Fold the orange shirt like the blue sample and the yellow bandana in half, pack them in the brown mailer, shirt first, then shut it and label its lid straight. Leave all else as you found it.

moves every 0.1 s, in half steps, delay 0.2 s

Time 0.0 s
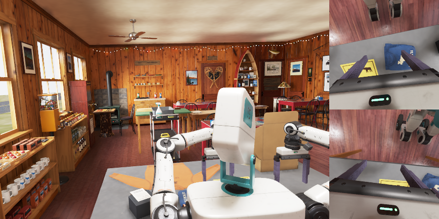C508 R646628495500600500400500492128e684575432 L563632513500600500400500492128e497576478

hold
L494494502
L485484506503500501500
L474470510506500500500
L464458513509500501500
L453448518511500502500
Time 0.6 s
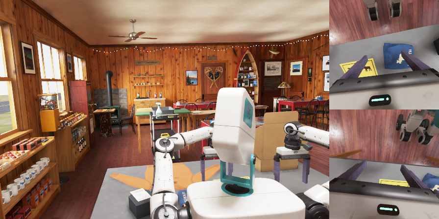C508 R646628495500600500400500492128e684575432 L561629514500600502400500492128e496575478

L446440521513500501500
L442434522515500501500
L442434522513500501500
L442434522513500501500
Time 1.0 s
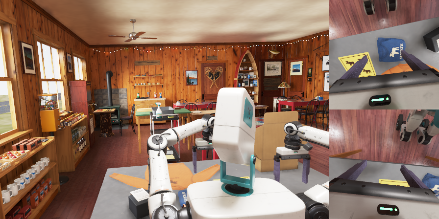C508 R646628495500600500400500492128e684575432 L550617518499599511400500492128e489570474

L442434522513500501500
L441434520514500503500
L442434522514500503500e479476472
L442434522515500501500e479476472
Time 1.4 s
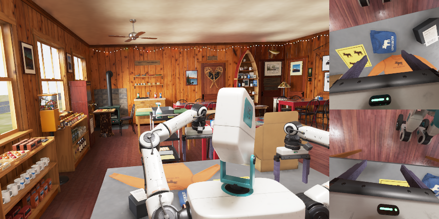C508 R646628495500600500400500492128e684575432 L537602523499598521400500492128e482565469

L442432522515500501500
L440434523514500503500
L442434522514498503500
L442434522515498501500
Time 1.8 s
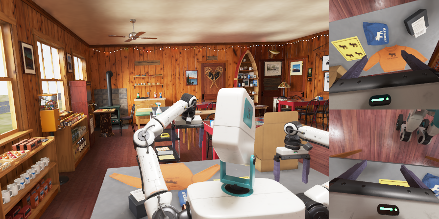C508 R645628495500600500400500492128e684575432 L524587527498595532400500493128e477561463

L442432522515500501500
L442432522514500503500
L444432521514500503500
L448438520513500501500
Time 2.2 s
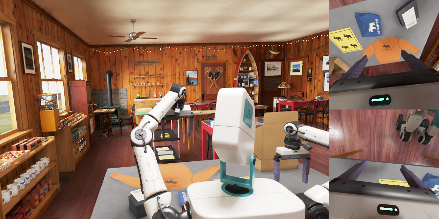C508 R645628495500600500400500492128e684575432 L511572532497591542400500492128e475558459

L451446518513500501500
L461456515511500502500
L473468513507498502500
L486480508
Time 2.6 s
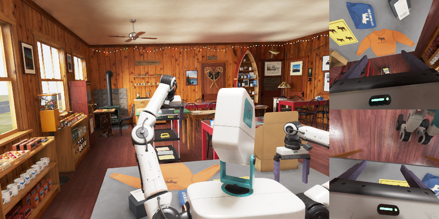C508 R646628495500600500400500492128e684575432 L500559536497586551400500493128e476555456

L494492502503500501500
hold
hold
hold
